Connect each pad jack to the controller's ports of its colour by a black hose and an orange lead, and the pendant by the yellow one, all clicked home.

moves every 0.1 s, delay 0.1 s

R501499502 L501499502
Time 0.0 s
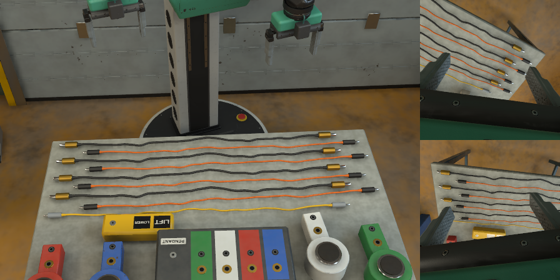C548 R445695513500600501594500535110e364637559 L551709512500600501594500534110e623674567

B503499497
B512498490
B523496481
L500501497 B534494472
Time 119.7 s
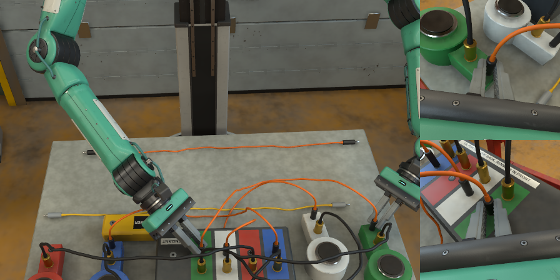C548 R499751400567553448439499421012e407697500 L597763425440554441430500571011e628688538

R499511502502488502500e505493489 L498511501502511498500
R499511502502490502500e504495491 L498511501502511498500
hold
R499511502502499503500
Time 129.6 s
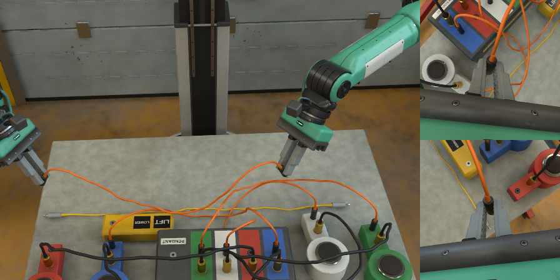C548 R410732429550581470461491408012e345650524 L539725431460581457439512578011e628673520

R500524467495506484500 L475517455492493516500
R502528471495506484500 L478524458492493515500
R504533476495505483500 L483532463492494515500
R506535481496505484500 L486536469492494514500
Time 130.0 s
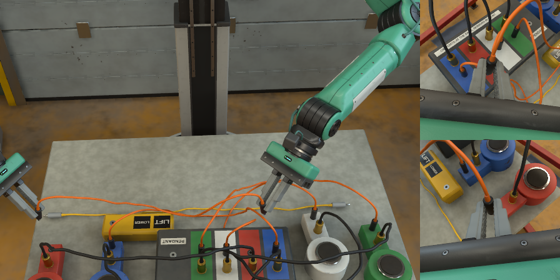C548 R409742414566564461452496412012e354667519 L528732411448564444429505571011e614684514

R507530488497503490500 L492532480495496509500
R506520494 L497523491498498503500
R504509499 L501510498
L501504502
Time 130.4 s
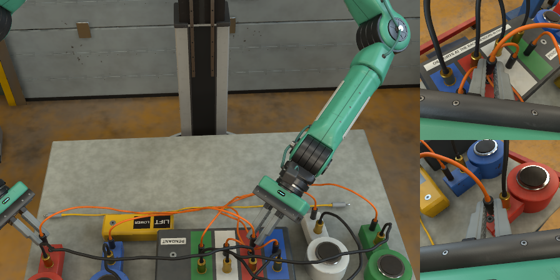C548 R411755407573551455448500414012e367681515 L524744401444552436425500566011e604690512

L500500502
hold
hold
hold
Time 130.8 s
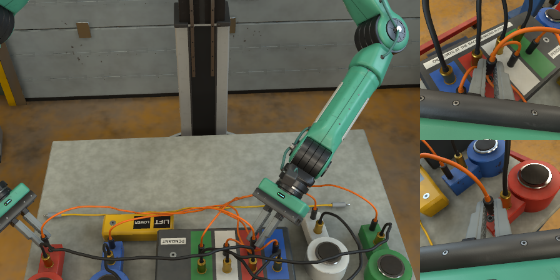C548 R411756407573552455448500414012e368682514 L524745401444553436425500566011e603690511

hold
R502498502
hold
R501498501
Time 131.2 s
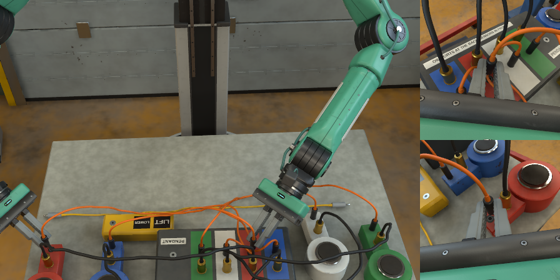C548 R411756407573552456448500414012e368682514 L524745401444553436425500566011e603690511

hold
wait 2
R501503504 L499504504
R502507507501501500500 L499508506
R503508505 L498509504501500500500
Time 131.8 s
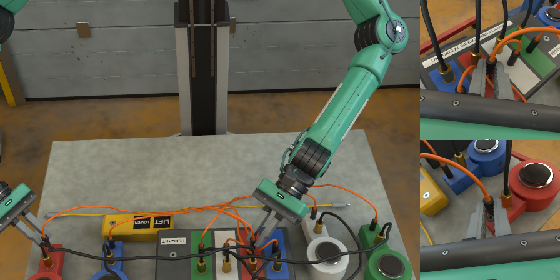C548 R412757408573552456448500414012e368682514 L524747402444553436425500566011e603691512

R503505502500500501500 L499506501
R503504501 L499505500
R503504500 L499504500
R502505501 L500505501
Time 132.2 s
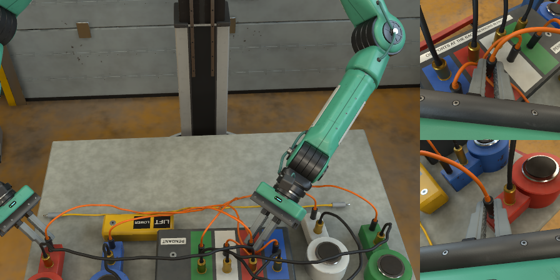C548 R412760409573553456448500415012e369684515 L523749402444553437425500566011e602692511

R501507501 L500508501500499499500
R501510501501504500500 L500512501501496499500
R502511501502507501500 L499511501502493499500
R502511501502509502500 L499513501502491499500
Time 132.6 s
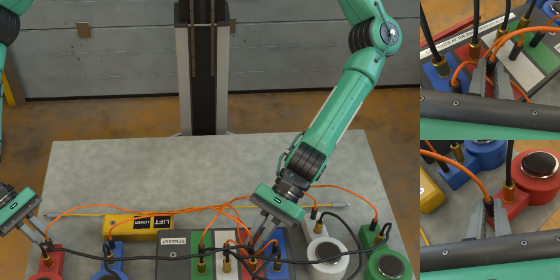C548 R412761408571552452444500417012e370685515 L523751402447553434423500563011e600693512

R502512501502508502500 L498514501503492499500
R502510501502500501500 L498514501503500499500e498497494
R502511501502491502500 L498514502503509499500e511476477
R502511501502488502500 L500514501504511498500e511473476
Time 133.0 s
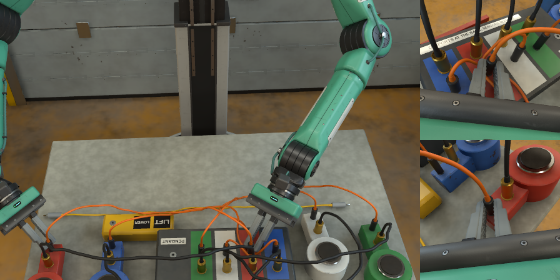C548 R412762408568553449440499420012e370686516 L523752402450553431420501560011e596698515

R502511501502492502500 L501514501504507498500
hold
hold
hold
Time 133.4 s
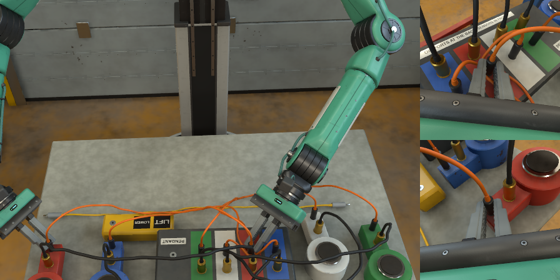C548 R412762408573552455448499415012e373686512 L523752402444553436425500566011e601690509

R501511501502506502500 L499514501504495498500e492512507
R501511501502511502500 L497513502504489498500
R501511501503510503500 L498512502503490498500
R501511501503500502500 L498512502503500499500
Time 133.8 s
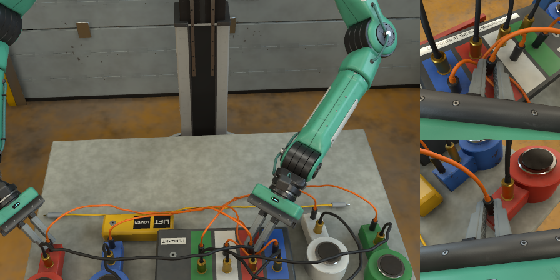C548 R412762408568552448440499420012e371686516 L523752402451553431419501558011e598695513

R501511501502491502500 L498512502504510499500e510476480
R502507501502490501500 L500508501503510499500e509478482
R502501501500494500500 L500502501501505500500e505492495
R501498501 L500498501500501500500
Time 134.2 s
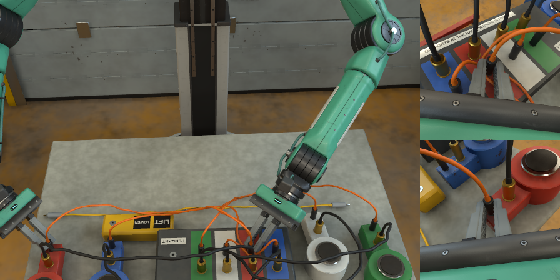C548 R412762408572553455447501415012e372686513 L523752402444553436425500566011e601691510

R501497501
hold
hold
R501498501499500500510
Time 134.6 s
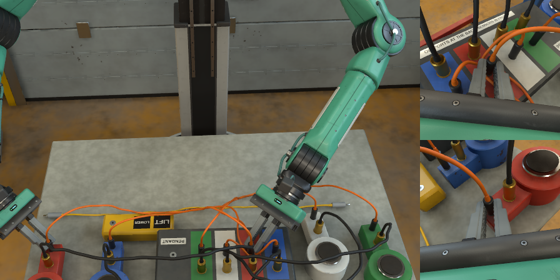C548 R412762408573553456448500415012e371685514 L523752402444554437425500566011e602691511

R501498501499500499508 L500499501499500500510
L500499501499500500507
R501500502500500500500 L500499501500500500500
hold
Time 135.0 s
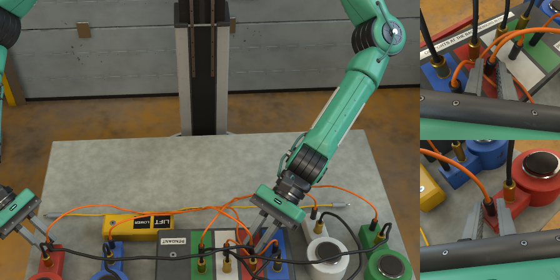C548 R412762408573552456448500415020e371685514 L523752402444553436425500566018e602691511

L500497501
L499485501
L498473499499500501500
L499477499
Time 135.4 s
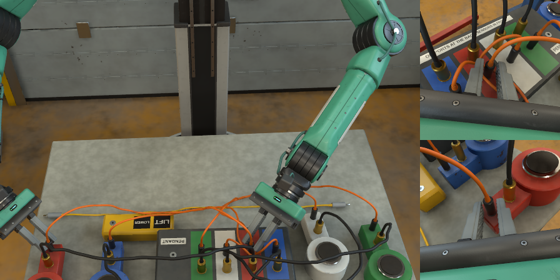C548 R412762408573552456448500415020e371685514 L523748401444553437425500566018e602691511

hold
hold
hold
L500499502500500500490
R501499501
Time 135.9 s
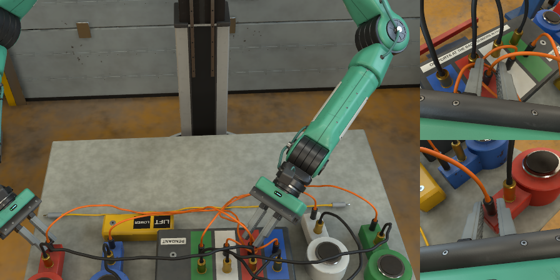C548 R412762408573552456448500415020e371685514 L523744401444553436425500566018e603690511

hold
hold
L501502501
L501506502501500499500
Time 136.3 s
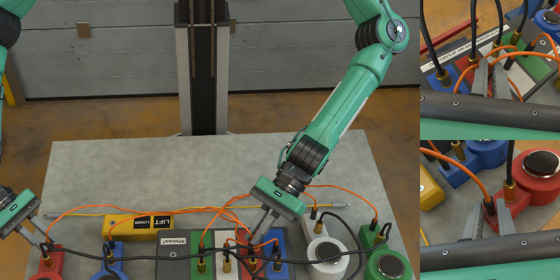C548 R412762408573552456448500415020e371686514 L522744401444553436425500566007e603690511

L501510503501500499493
L502513504502500498500
L502516503
L501518502503500498500
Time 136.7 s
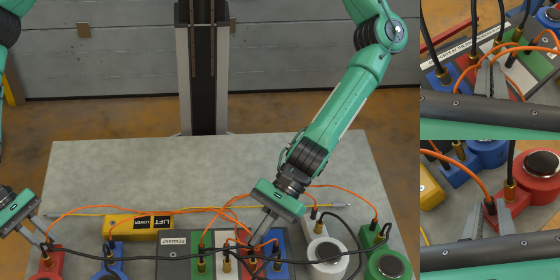C548 R412762409573552456448500415020e371686514 L523745401444554436425501566002e603690510

L501519502
L502520503
L502520504
hold
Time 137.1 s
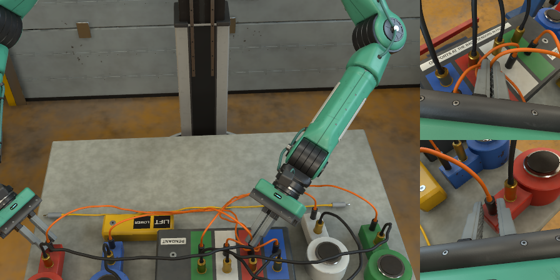C548 R412762409573552456448500414020e372686513 L523746401444552436425501566002e602690510

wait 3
R500500498
L502520504
hold
hold
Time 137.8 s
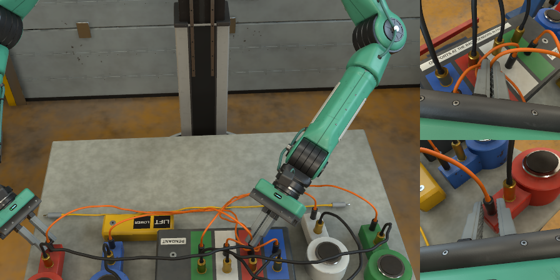C548 R412762408573552456448500414020e372686513 L523746401444552436425501566002e602690510

L501521503
L501522503
L503523505505500496500
L505523507
L505523505
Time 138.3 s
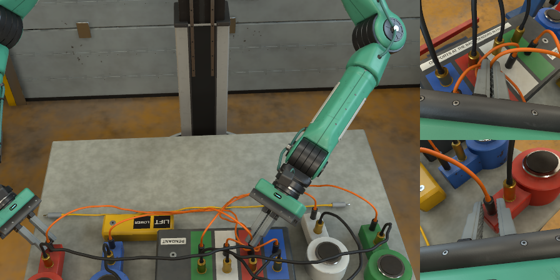C548 R412762409573552456448500415020e372686513 L523746401444553436425501566002e602690510

L504522502
L502523504
L500521506504500497500
L500514504503500498500
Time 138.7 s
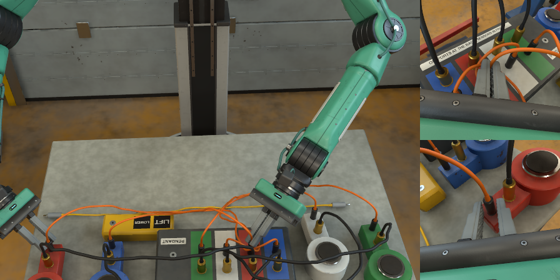C548 R412762409573552456448500415020e372686513 L523746401444553436425501566002e602690510

L500507501502500499500
L500502501501500500500
L500499501
L500498501500500500500
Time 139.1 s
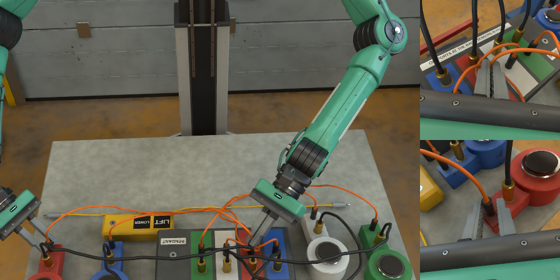C548 R412762408573552456448500415020e372686513 L523745401444553436425500566002e603691511

hold
hold
hold
R501499501500500500497 L499499502500500500515
hold
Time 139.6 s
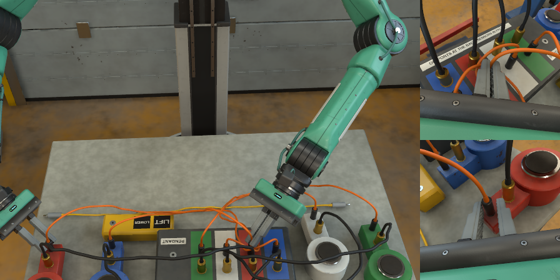C548 R412762408573552456448500415020e371686514 L523745401444553436425500566002e603691511

hold
hold
R500497502 L502497503
R495487507 L507487509
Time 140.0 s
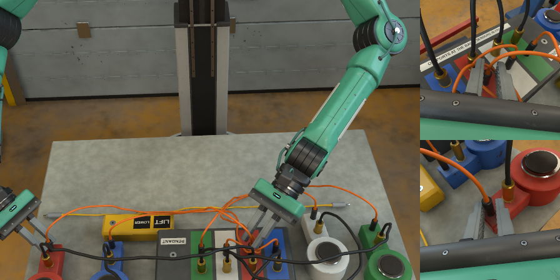C548 R412762408573552456448500415017e372686513 L522745401444553436425500566017e602691511

R489476512500500501504 L513475518500501498503
R487466516502498507500 L515466525501505493500e529483507
R489462518503496512500 L514463529503508487500e530474500
R491461519504495515500 L515465531504509484500
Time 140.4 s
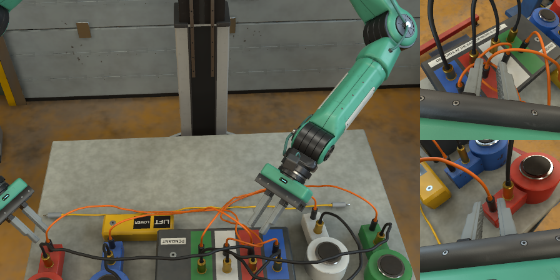C548 R408754412571556457449499414021e362679518 L526736407445556438427503568020e611688515

R494463521504495516500 L515469534504510484503
R495463524504495516500 L516473538504510484500
R497465528505495515503 L516478541504510484500
R498467531505495515500e484463509 L518483543504510484500
